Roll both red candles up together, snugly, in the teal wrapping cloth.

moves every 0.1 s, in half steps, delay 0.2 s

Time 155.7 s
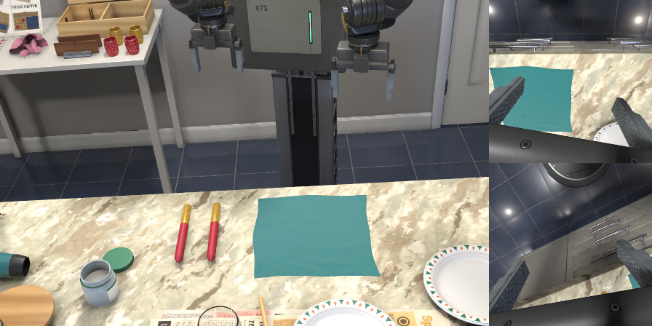C537 R466687605500600500596500474110e409604632 L552680546500600500596500474110e601604586

hold
B505500504
B516500513
B531501526
L501506488 B545501537
B554502543
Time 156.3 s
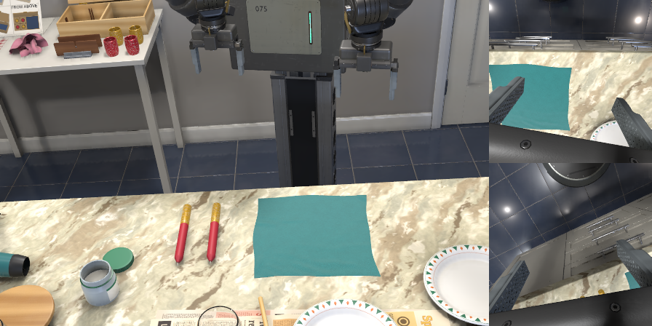C537 R466686601500600499597500476110e409604628 L554679544500600499597500476110e602604584

L503506490 B556502546
R503500500 B555502545
B547502538
B536501530
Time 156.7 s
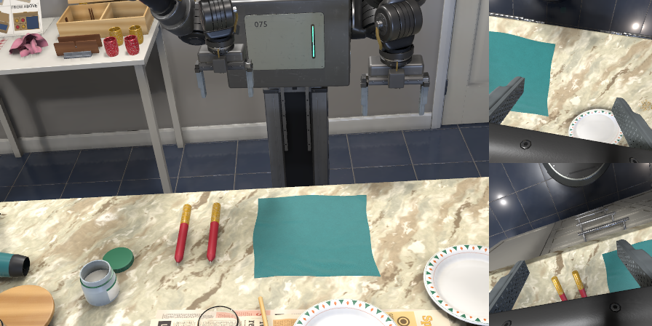C537 R473687569500600500599500489110e413604593 L568680525500600500599500489110e609604574

B521501517
R496496509 L495496506
hold
hold
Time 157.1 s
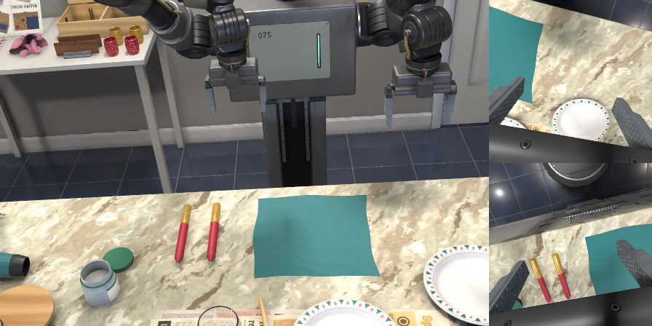C537 R479687553500600501600500496110e418604569 L577680516500600501600500496110e615604567

R500500503
hold
L504504495
hold
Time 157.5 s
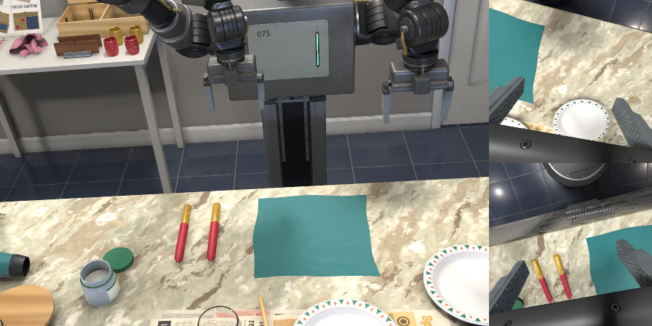C537 R479686555500600500600500496110e418604569 L576679517500600500600500496110e615604567

hold
R498498503
hold
hold
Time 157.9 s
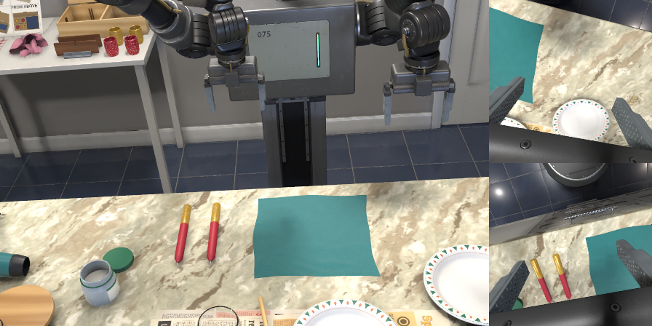C537 R479687555500600500600500496110e418604568 L576680517500600500600500496110e615604567

R486520475500538500500
R470538453500578500500
R460552440500600500500
R459552437500602500500e480540473
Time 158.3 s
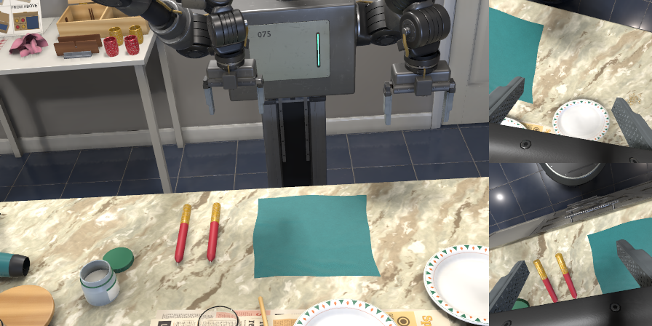C537 R477689552500600500598500481110e417605568 L577680517500600500600500496110e615604567

R460552436500602500500e482538477
R462548437499602502500e488524486
R461550439499602502500e489526484
R461550439497602500500e489532482
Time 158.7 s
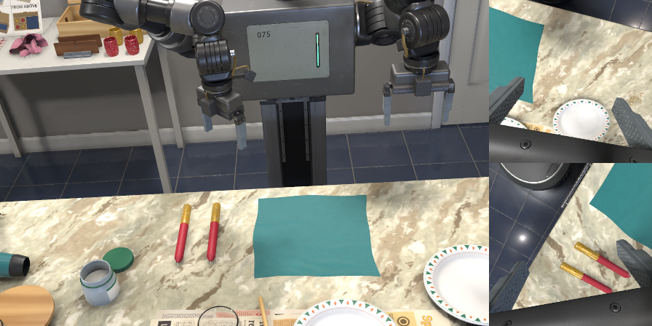C537 R469699539500600501563501422110e413614562 L576680517500600500600500496110e615604567

R461552439497602500500e485542477
R460550436497602500500e486546475
R460550436500602500500e489548474
R461550439500602500500
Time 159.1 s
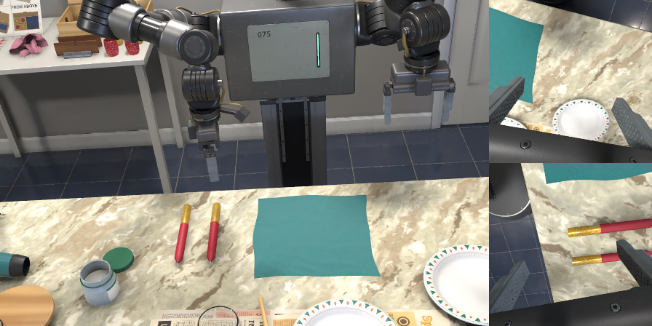C537 R462709528500600500499500400110e411620558 L576680517500600500600500496110e615604567

R462552440499602502500
R464554444497602500500
R466560448497602500500
R470566453499602502500
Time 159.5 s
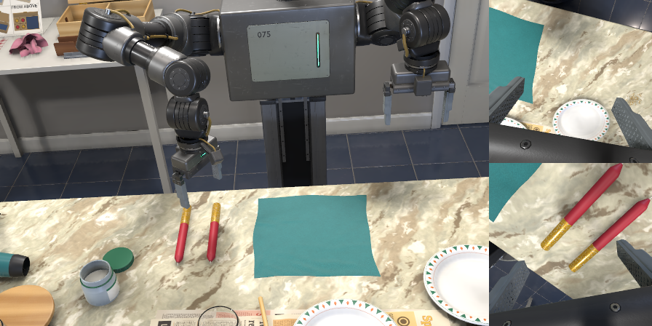C537 R454719515500600501435501424110e409630553 L576680517500600500600500496110e615604567

R475572459499600502500
R482572467497594500500e500556480
R490548480498564499500
R496518492
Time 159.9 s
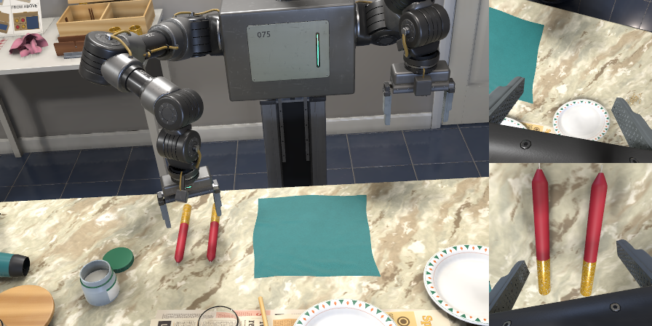C537 R448733506500600501401500484110e408642548 L576680517500600500600500496110e615604567

hold
hold
hold
R500500500
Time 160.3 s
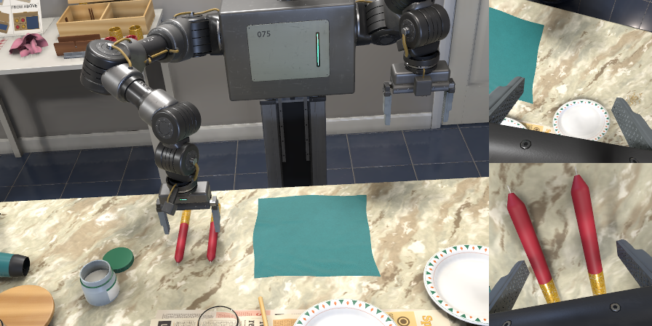C537 R447737505500600500400500504110e408647547 L576680517500600500600500496110e615604567

R502502501
R511512508
R520524513
R517538510
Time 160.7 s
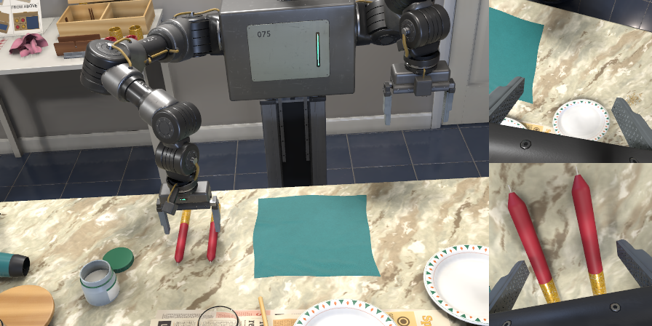C537 R448737505500600500400500503110e408647547 L576680517500600500600500496110e615604567

R509542504
R502532501
hold
R499508502500500500500
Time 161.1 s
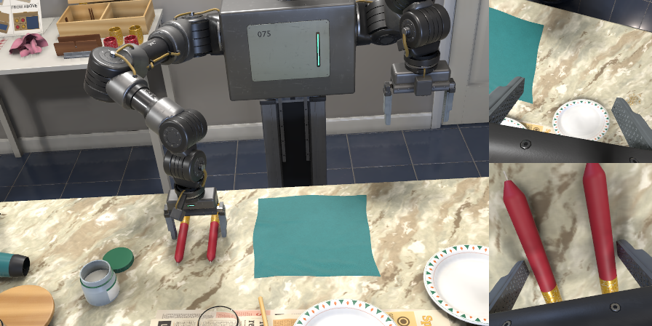C537 R450744506500600500400500503110e409651545 L576680517500600500600500496110e615604567

hold
hold
R502502501500500500482
R503498500500500500464
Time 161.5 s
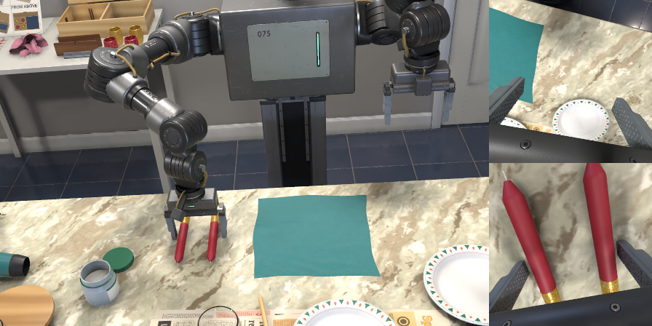C537 R450744506500600500400500503110e409651545 L576680517500600500600500496110e615604567

R504496501
R507496500500500500460
R507496500500500500463
R507498500500500500460
R504500501500500500474
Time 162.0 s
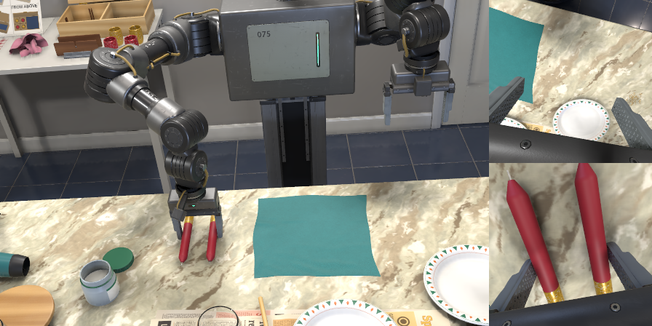C537 R451743506500600500400500503079e410651545 L576680517500600500600500496110e615604567

R504500501
hold
R503502500
hold
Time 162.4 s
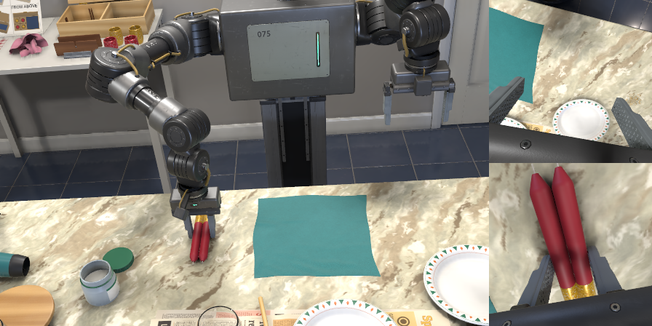C537 R452743506500600500400500503042e410651545 L576680517500600500600500496110e615604567

R503494500500502500506
R510460500500506500500
R523424499500514500500e520442507
R553422502500536500500e544436500
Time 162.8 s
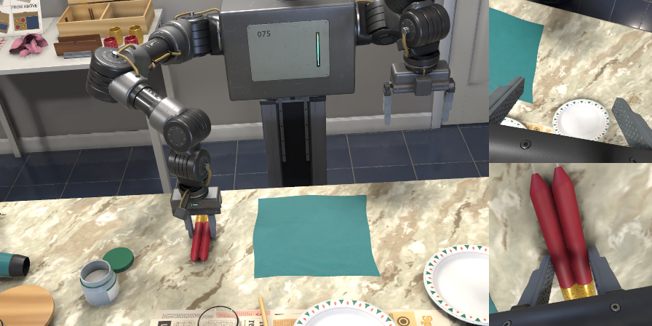C537 R453743506500600500400500504042e411651545 L576680517500600500600500496110e615604567

R585446506502558501500e566456489 L499504504500506500485
R605476506500572500500e581476481 L483534513500536500500
R610490502500576500500e587490477 L463568523500568500470
R609498504500578500500e588502478 L449588529500588500500
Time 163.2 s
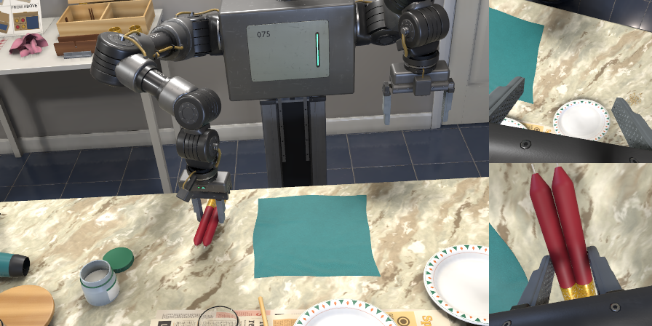C537 R462730507500600500403500526042e418641544 L576680517500600500600500495110e615604567

R611500505500578500500e593500482 L446588532500592500471
R610500506500578500500e595504486 L448588534502594501500
R610500506500578500500e596504491 L451588533502594501483
R611502505498578499500e596512494 L452592532500594503500
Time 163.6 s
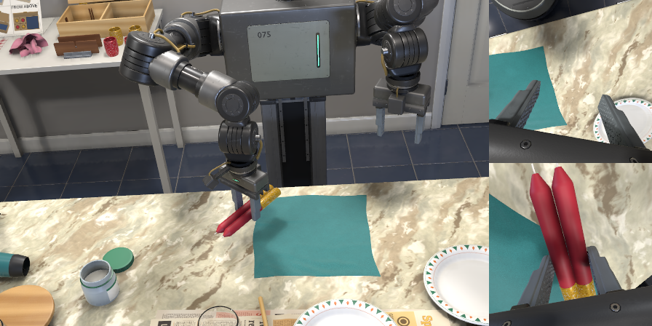C537 R484729508500600500429500571042e436640540 L568695522501600500584499446066e614608562

R608508505498576499500e599506501 L454592528499592502484
R604526504498574499500e597524500 L455594527499592502500
R589540504500566500500 L462588524500586500500
R558534503500542500500 L475558517500556500500
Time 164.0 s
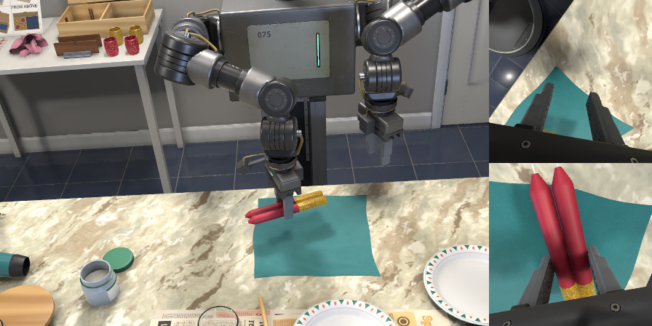C537 R505730509500600500475500597042e455642539 L558713528500600500534500406035e608615553

L490526507500526500500
R502502501498504499500
hold
R499498502
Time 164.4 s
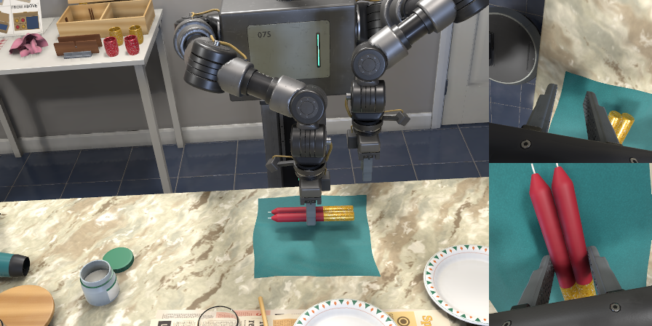C537 R518736509499600500506500600042e468648539 L553725531500600500494500400034e603621547

hold
hold
L501500498
hold
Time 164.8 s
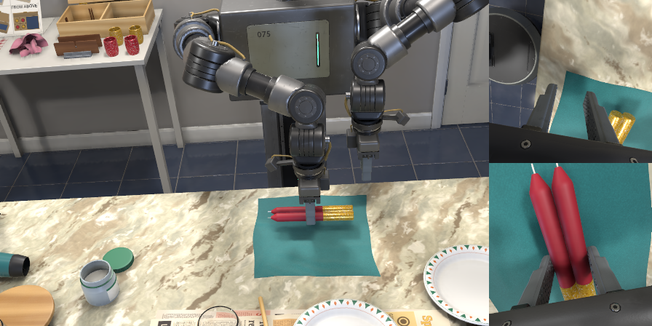C537 R518736509500600500506500600042e467648539 L553725531500600500494500400034e603621547

hold
hold
R500516500
R500532500
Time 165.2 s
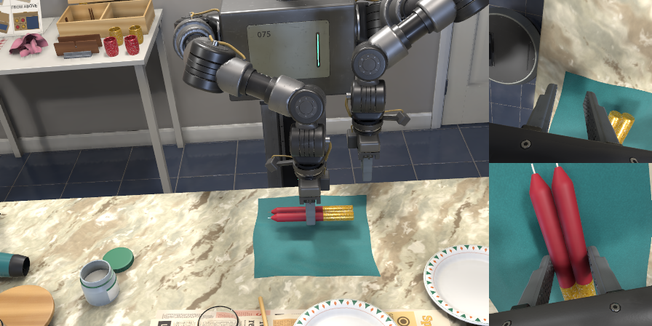C537 R518736509500600500506500600042e467648539 L553725531500600500494500400034e603621547

R499538502
R500532500
R500518500
R500506500500500500512
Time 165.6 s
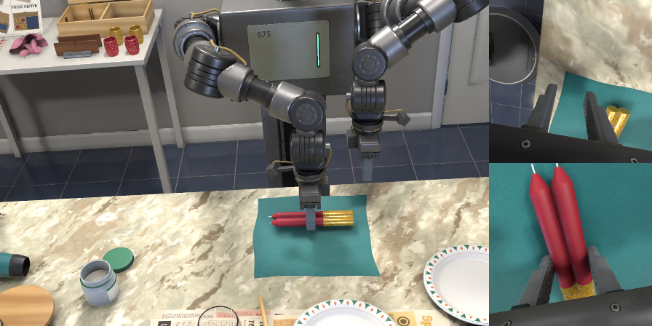C537 R518741509500600500506500600042e467651538 L553725531500600500494500400034e603621547

R500502503
hold
hold
R497494500 L497500500
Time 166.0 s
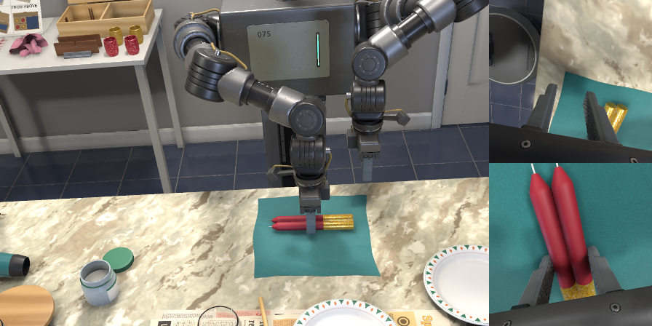C537 R518743509500600500506500600047e467653538 L553725531500600500494500400034e603621547

R495462504 L487508500
R489432514500500500493 L476516502
R471440539e454446506 L468522503
R449474562500500500487e430452503 L468524503
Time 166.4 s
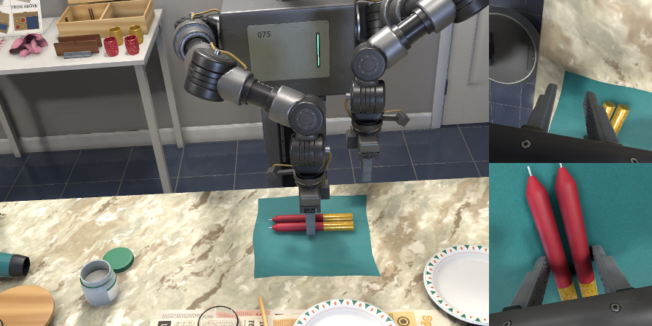C537 R517741509500600500506500600054e467651538 L552726531500600500494500400034e602621546

R437496578e419466502 L466524502
R434502583501500498493e419480502 L466524502
R435506584e423490503 L468522503
R439506579 L472520501
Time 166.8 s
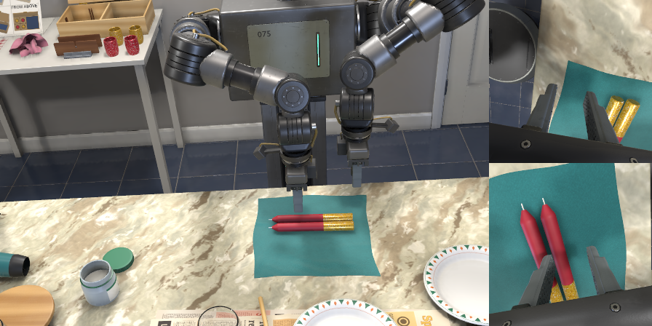C537 R509733520500600499506501600041e455642539 L546730532500600500494500400034e596625543

R461504553502500501500 L482514501
hold
R499500504
hold
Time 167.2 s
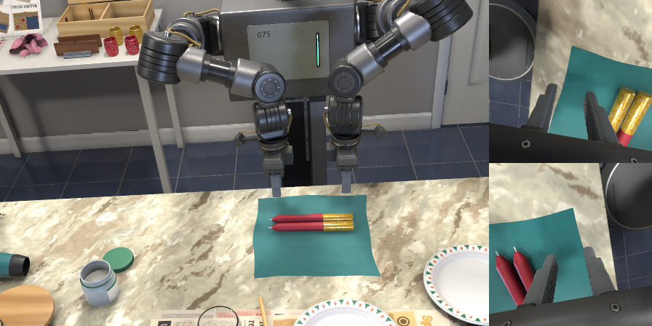C537 R498734534500600499506501600034e442640540 L541734532500600500494500400034e590628540

hold
R498524499 L498524499
R497546498 L498546499
R498554496 L500552497e489536482
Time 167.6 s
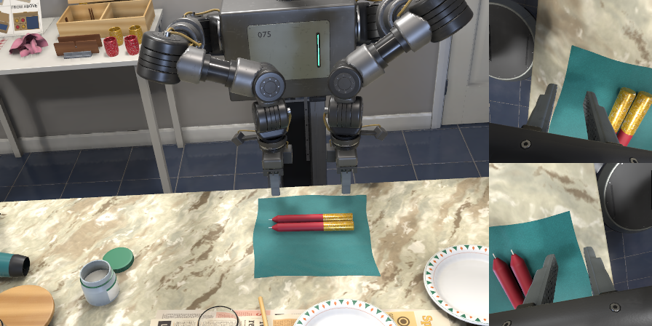C537 R498734534500600500506500600034e442640540 L541734532500600500494500400034e590628540

R501540496500500500492 L501540496500500500491e491524488
R501522496 L501522496
R500508497500500500489 L500508497500500500483
R500504493 L499504494
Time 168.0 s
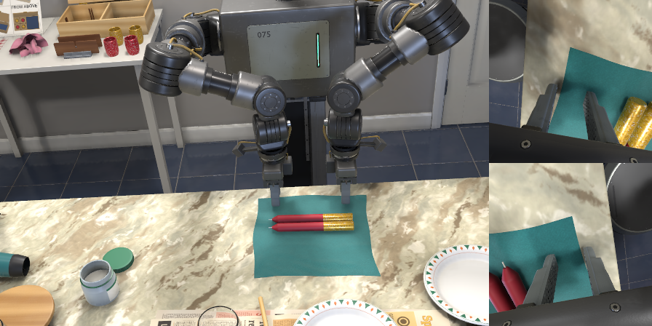C537 R498743534500600500506500600029e443647538 L541743531500600500494500400034e588634537

R500504490500500500491 L499504492502500501491
R498504489 L500504490
R500504490500500500495 L500504490500500500495
R500504490 L500504490
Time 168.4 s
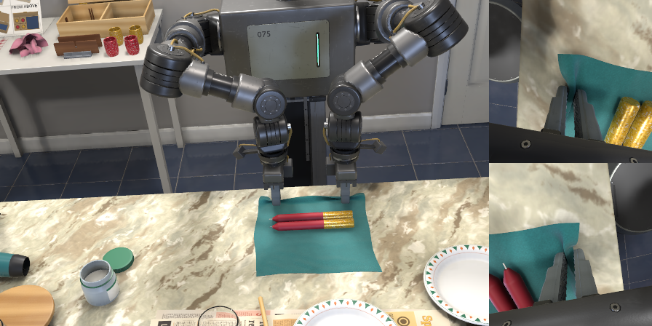C537 R498743533500600500506500600008e443648537 L540744530500600500494500400008e588635537

R499504492 L500504490
hold
R499504494
hold
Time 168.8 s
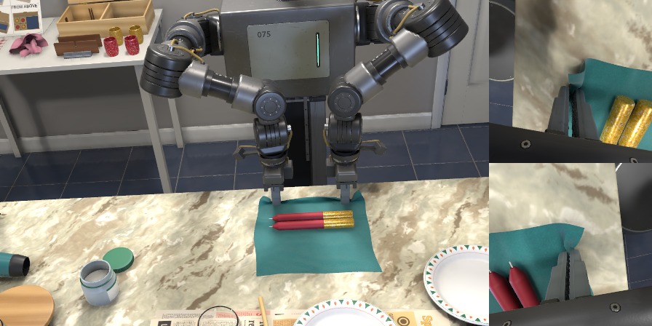C537 R498743531500600500506500600002e443648537 L540744529500600500494500400006e588635537

hold
hold
hold
hold
hold
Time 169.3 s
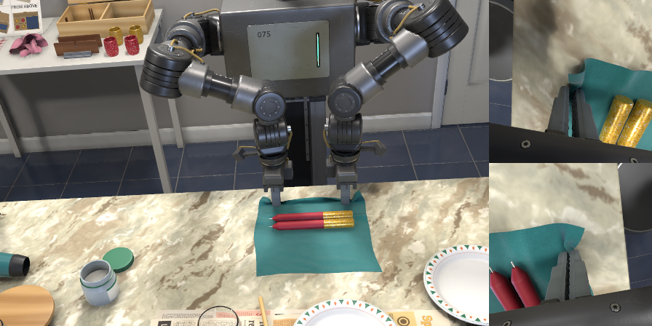C537 R498743531500600500506500600002e443648537 L540744529500600500494500400006e588635537

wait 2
R499476482 L500474480
R496448465 L499448464
R498436446 L496436445
R496446438 L496448438e492472511
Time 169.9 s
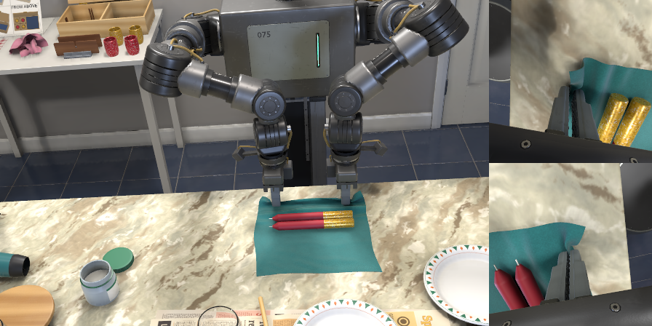C537 R498741529500600500506500600002e443647538 L540741526500600500494500400006e588634537

R495470426 L496470425e484494501
R493490418 L495490419e484520488
R495510422 L495510422
R496520428 L495520429
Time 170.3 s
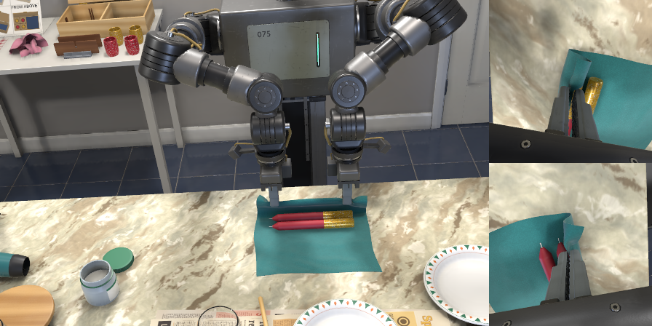C537 R497732516500600500506500600002e444641539 L540732514500600500494500400006e587629539

R497526440 L498526439e476542482
R497524450498500499520 L497526450498500499516e483546483
R498518469 L498518469
hold
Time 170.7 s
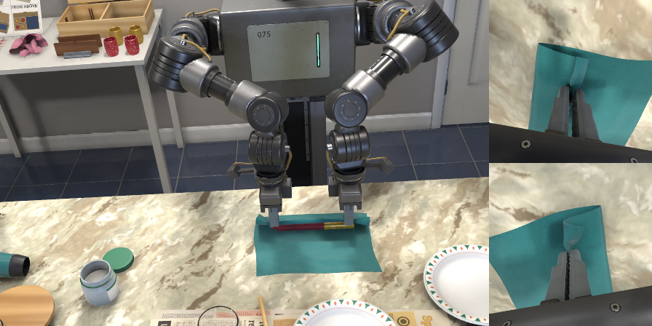C537 R496736503500600501506499600002e449644538 L539736500500600501494501400006e583636536

hold
R498494499498500499500 L500494497499500502500
R497476473499500492500 L499476472499500512500
R497460440499500482506 L497460440502500521506
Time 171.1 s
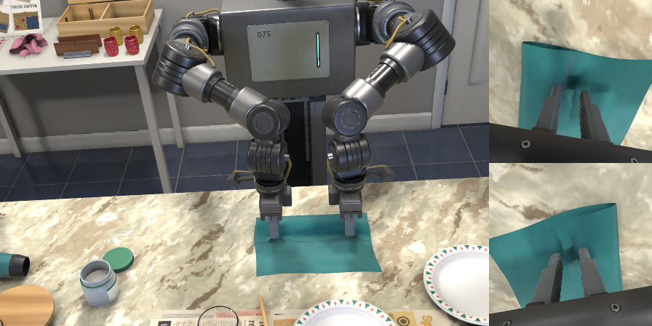C537 R496737500500600500506500600022e451647537 L539737497501600500494500400022e581641534

R496470415499500474500 L495470416501500526500
R493492405497500473512 L495492406501500526506
R493510402499500474500 L493510402502500524500
R493514408497500478500e545548493 L495514406502500524500
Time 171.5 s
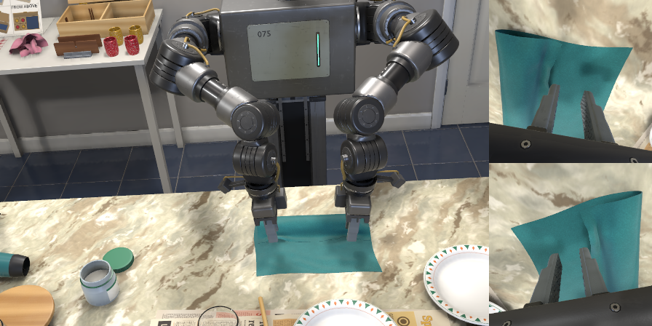C537 R495732488513599500506499600031e450646537 L538732485487599501494500400034e583641534

R498510439496500485500e534532498 L497510440
R499502474498500493500e511514498 L499504474
L498498499
hold
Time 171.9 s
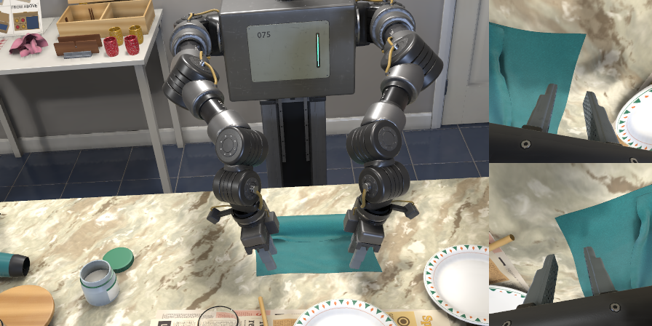C537 R494734473525597499506500600034e456655536 L537734470475597503493501400034e575652531

hold
R501502498
hold
L500500500
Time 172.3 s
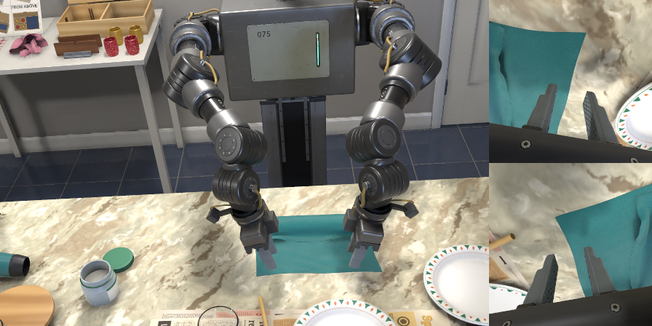C537 R494734473526597499506500600034e456655536 L537734470475597502494500400034e575652531

L499500502
hold
hold
hold
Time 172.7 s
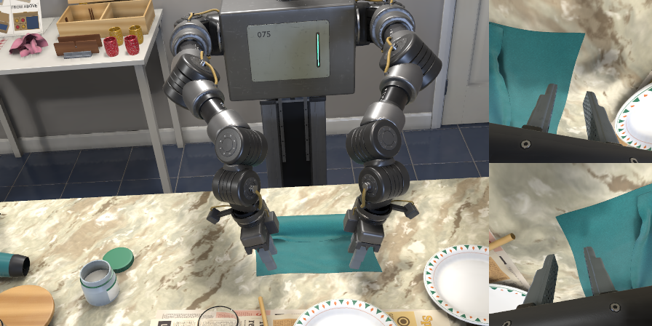C537 R494734473526597499506500600034e457655536 L537734470475597502494500400034e575652531

R501524506 L502522511
R502544511 L501544518
R500552510 L501552518
R499542504500500500492 L500542510499500502492
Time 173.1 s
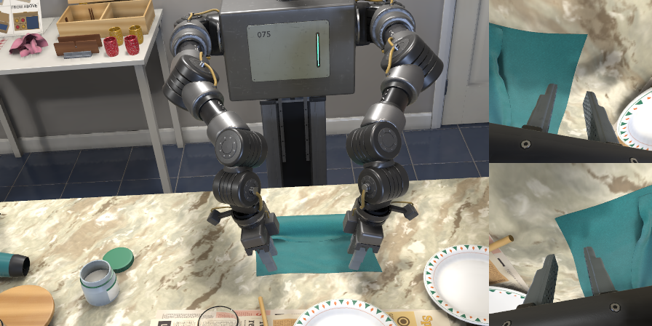C537 R494736474526597499506500600034e456656536 L537736472475597502494500400034e575653531

R499524504 L501524506
R501508508500500500483 L500508507500500500483
R502504511 L500506510
R500502507500500500492 L501506508500498500492
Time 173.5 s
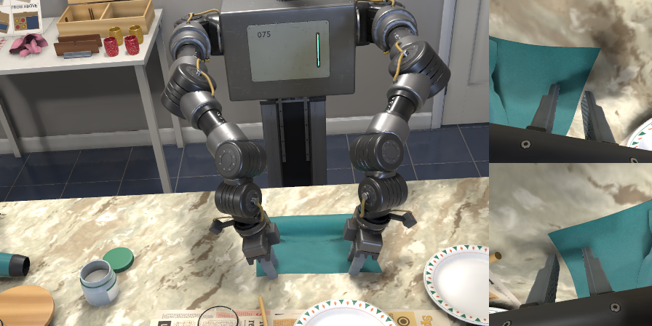C537 R494743475526597499506500600023e454660535 L537743474474597502494500400022e580657530

R498502506 L502506507
R501502506500500500495 L502506507500500500495
R501502508 L501506508
R500502507 L501506508
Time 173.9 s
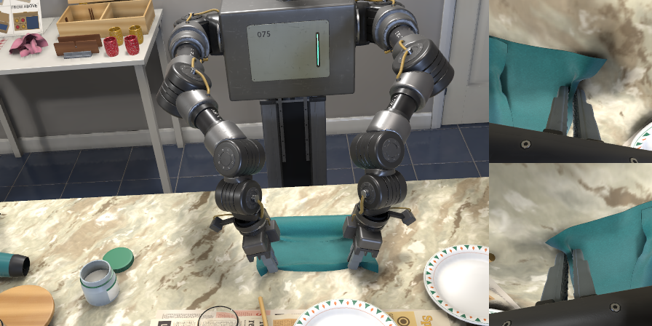C537 R494743477526597499506500600007e452660535 L537743475474597501494500400006e582656530

R499502504
hold
hold
R501466516501500506500 L503470517502500494500e502464507
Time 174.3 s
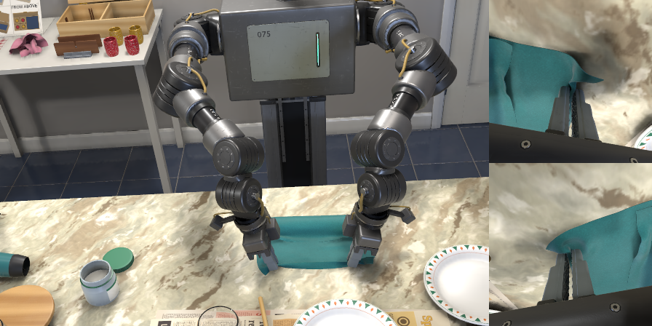C537 R494743478526597498506500600006e450659535 L537743476474597501494500400005e583656531

R502430534502500511500 L503436532501500488500
R504408552500500513500 L503412550500500487500
R504414568500500513500 L504416565500500487500
R505426578500500513500 L506430576500500487500
